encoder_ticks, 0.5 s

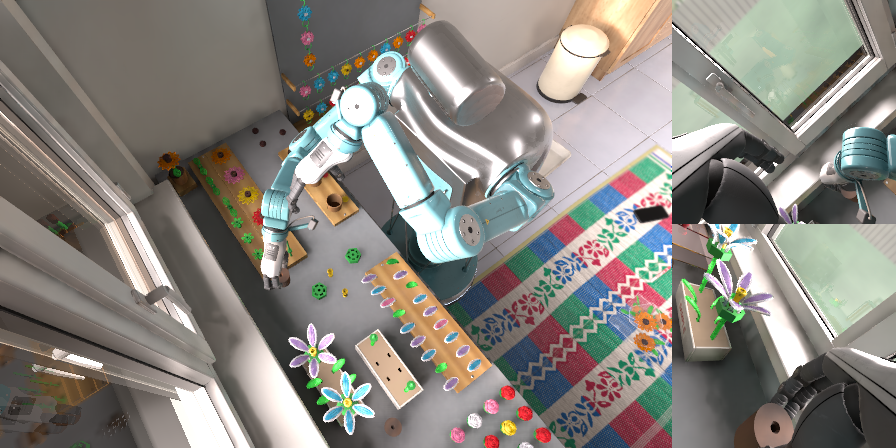R joints 71 8 -45 78 41 -80 10, 629 -13 203, 0 1 -100, 81 59 0, 37, tips 15 19 125, 24 70 125, 7 70 125. L joints 125 7 -61 83 72 -115 69, 492 4 522, 0 0 -100, -100 0 0, 96, tips 15 12 123, 21 -106 124, 4 -106 125. Torso joints 228. Base. Camera 705 420 1248, -24 -40 -88, -82 57 -3
2858,2138,1536,2931,2516,1141,2163,37,15,19,125,24,70,125,7,70,125,3473,2122,1353,2996,2872,742,2838,96,15,12,123,21,-106,124,4,-106,125,228,0,0,2048

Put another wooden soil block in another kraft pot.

2737,2347,1620,3258,2645,1046,2134,22,16,33,122,23,63,124,6,62,123,3474,2122,1353,2996,2872,742,2838,96,15,12,123,21,-106,124,4,-106,125,228,0,0,2048
